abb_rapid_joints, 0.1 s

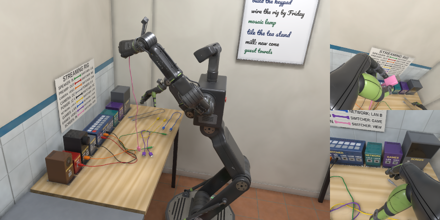R joints 19 18 5 127 29 -100 41, 468 -212 981, 13 46 -88, 95 -30 -2, 96, tips 15 -12 123, 21 106 124, 4 106 125, -13 107 122, -28 104 102. L joints -12 120 56 71 142 -74 49, 421 325 1495, 15 -86 -49, -99 -17 0, 8, tips 16 -30 124, 15 -61 125, 7 -45 63, -10 -43 55, -22 -42 51. Torso joints 442. Base. Camera -33 1660 1826, 18 -89 -42, -98 -21 4
T_ROB_R: MoveAbsJ [18.5,17.5,4.5,126.6,29.1,-99.6,40.7], vmax, fine, tool0;
T_ROB_R: g_MoveTo 96.0;
T_ROB_R: Set_thumb [15.0,-12.1,123.1];
T_ROB_R: Set_index [21.1,105.7,124.2];
T_ROB_R: Set_middle [4.0,106.4,125.3];
T_ROB_R: Set_ring [-12.5,106.7,121.6];
T_ROB_R: Set_little [-28.2,104.4,102.2];
T_ROB_L: MoveAbsJ [-12.1,119.8,55.9,70.6,141.8,-74.4,48.8], vmax, fine, tool0;
T_ROB_L: g_MoveTo 7.9;
T_ROB_L: Set_thumb [16.3,-29.7,124.5];
T_ROB_L: Set_index [15.5,-60.5,125.4];
T_ROB_L: Set_middle [6.5,-44.7,62.7];
T_ROB_L: Set_ring [-9.8,-42.9,55.5];
T_ROB_L: Set_little [-21.8,-41.5,50.6];
Set_torso [441.8];
Set_base [0.0,0.0,0.0];

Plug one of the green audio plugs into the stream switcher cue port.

T_ROB_R: MoveAbsJ [18.3,17.7,5.1,126.5,29.5,-99.4,40.5], vmax, fine, tool0;
T_ROB_R: Set_thumb [14.9,-12.0,123.1];
T_ROB_R: Set_ring [-12.6,106.7,121.6];
T_ROB_R: Set_little [-28.2,104.3,102.2];
T_ROB_L: MoveAbsJ [-11.9,120.1,56.0,71.0,141.7,-74.1,49.2], vmax, fine, tool0;
T_ROB_L: g_MoveTo 0.0;
T_ROB_L: Set_thumb [17.6,-43.5,120.5];
T_ROB_L: Set_index [17.5,-46.6,120.3];
T_ROB_L: Set_middle [6.5,-44.8,62.7];
T_ROB_L: Set_ring [-10.1,-42.9,56.0];
T_ROB_L: Set_little [-21.4,-41.6,50.7];
Set_base [3.8,26.7,0.0];
